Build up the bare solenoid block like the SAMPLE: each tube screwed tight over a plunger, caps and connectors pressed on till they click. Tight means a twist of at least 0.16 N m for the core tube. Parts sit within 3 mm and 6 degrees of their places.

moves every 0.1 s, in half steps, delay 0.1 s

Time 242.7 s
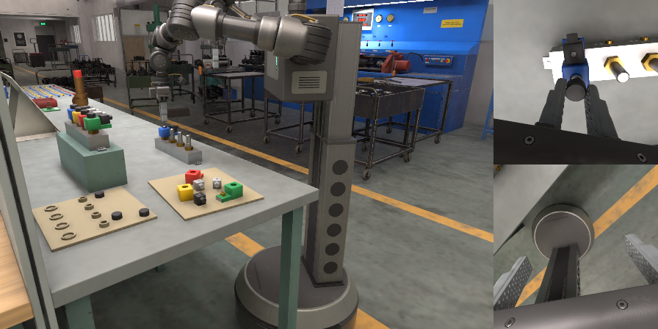C520 R469529624500600500488500599110e462454686 L421575582500600500535500406023e455488534

hold
hold
L498510501
L497522499
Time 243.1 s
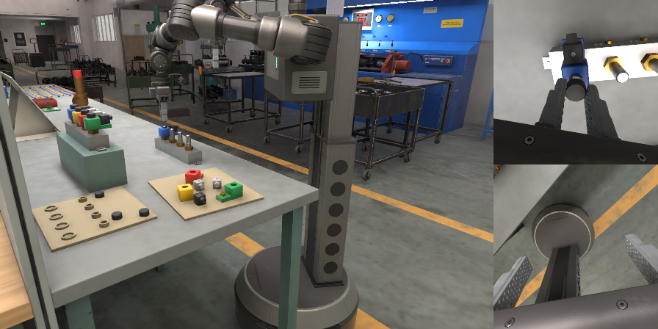C520 R469529624500600500488500599110e462454686 L421575582500600500535500406023e455488534

L499524498
L499518498
L499516498
L500516500
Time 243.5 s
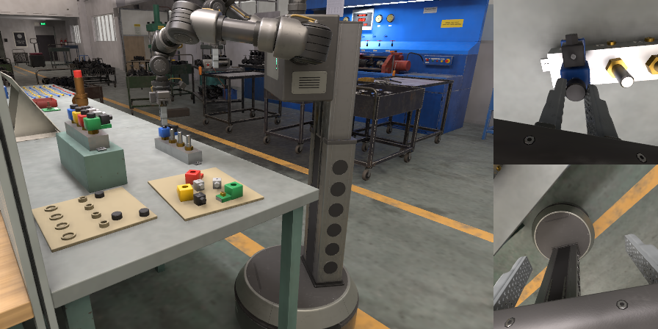C520 R469529624500600500488500599110e462454686 L421579581500600500535500406023e455490534

L502516499
L500518500
L499512498
hold
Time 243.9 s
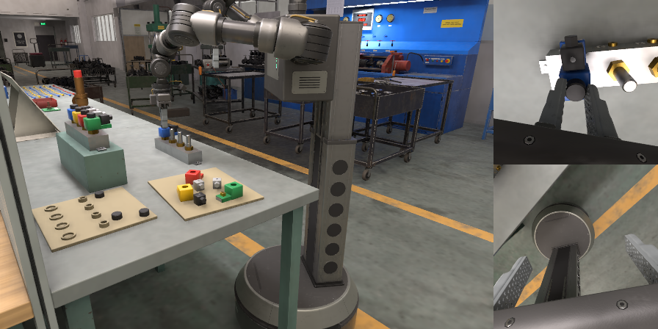C520 R469529624500600500488500599110e462454686 L421581581500600500535500406023e455492534

L499502498
L499494498
hold
L500492500
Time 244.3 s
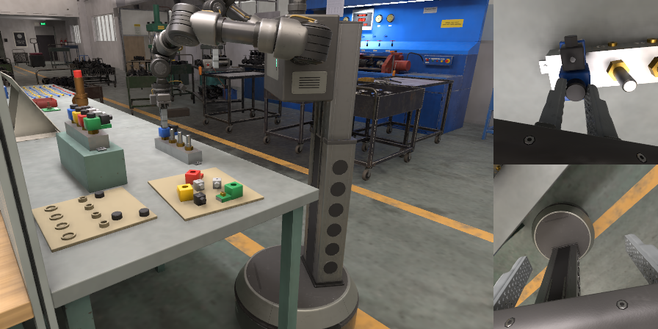C520 R469529624500600500488500599110e462454686 L421581581500600499535499406023e455492534

hold
hold
hold
L500494500500500500511
L499496498
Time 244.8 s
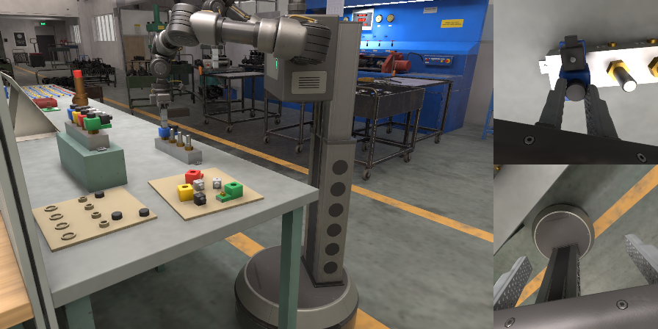C520 R469529624500600500488500599110e462454686 L421581581500600499535499406023e455492534

hold
L500494500503500501527
L502486499502498499500
L501474493500494500500e503476490
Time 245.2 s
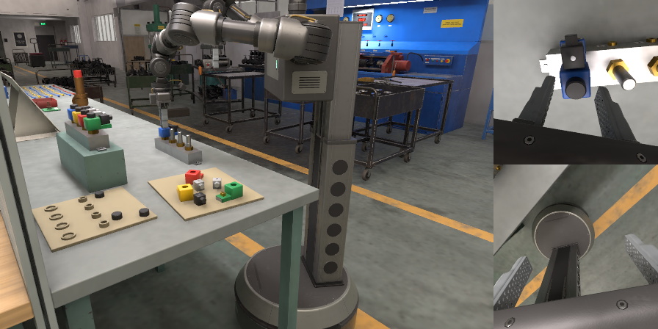C520 R469529624500600500488500599110e462454686 L421580581500600500535500406052e455492534

L507472475500482500500e502466473
L517478452500470500500e500466446
L527490422500464500500e498478410
L533498400500462500500
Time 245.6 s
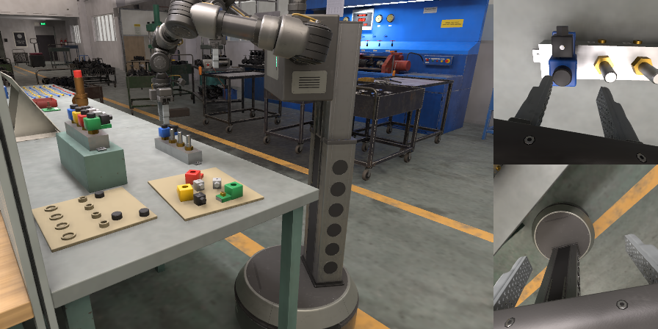C520 R469529624500600500488500599110e462454686 L423576575500600500548500412052e455486528

L536504386500462500500
L535506384499462498500e513492383
L538508386499462498500e521484390
L539508387499462498500e527490390
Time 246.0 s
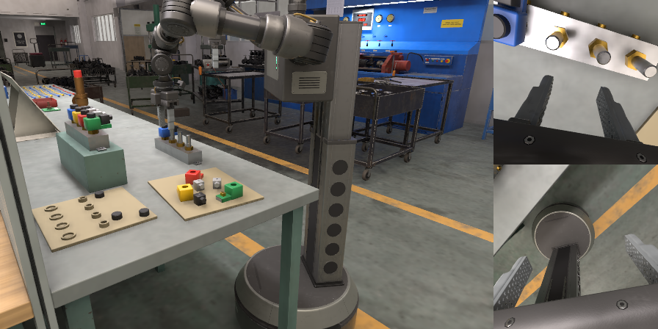C520 R469529624500600500488500599110e462454686 L430577553499600500569500428052e456485506

L539510387500464500500e531500390
L536514386502462499500e538508390
L535516384499462498500
L536516386499462498500
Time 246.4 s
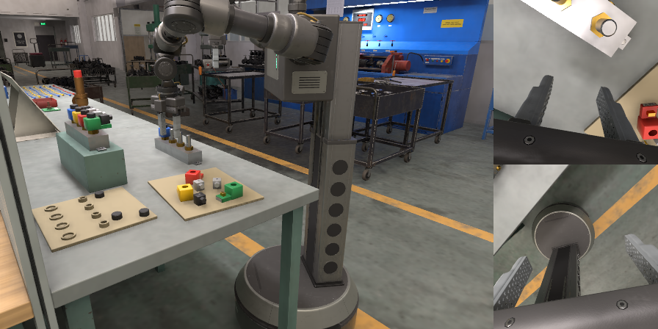C520 R469529624500600500488500599110e462454686 L438579528500600500587500451052e464485479

L537514388500464500500
L539514387500464500500
L539514387499462498500
L536514386499462498500e570510416
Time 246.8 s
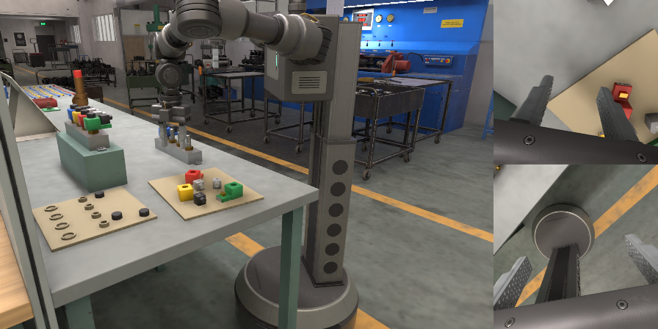C520 R469529624500600500488500599110e462454686 L445582506500600500597500474052e476488459

L536514386500462500500e576508420
L536514386500462500500
L537514388500464500500
L536514386498462501500
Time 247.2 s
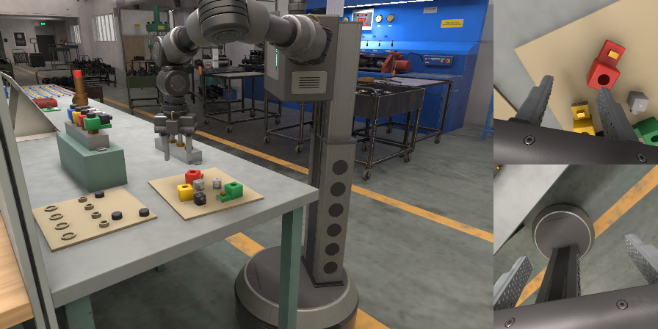C520 R469529624500600500488500599110e462454686 L451584487500600501600500497052e487490447

L536514391498462501500
L531512401499462498500
L525508428499462498500e551508471
L516506453500466500500e531502485
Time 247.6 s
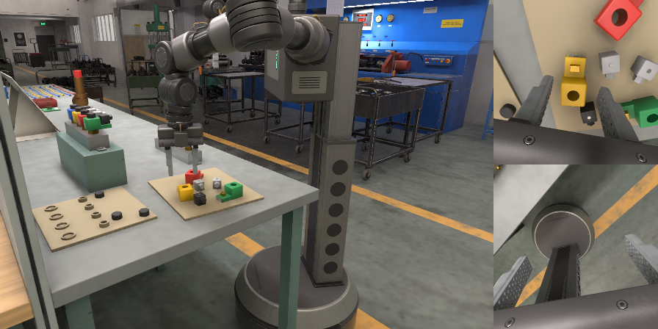C520 R469529624500600500488500599110e462454686 L458587464500600500597500526052e505494435

L507502480498478501500
L501500493
L498498501500498500500
hold
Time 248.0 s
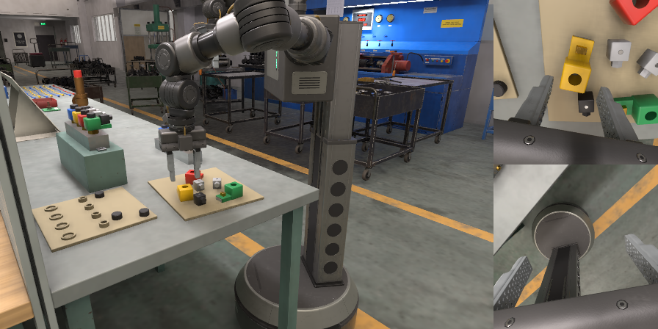C520 R469529624500600500488500599110e462454686 L459588462500600500594500535052e507494434

hold
L500512500
L498524501500498500500
L498542501
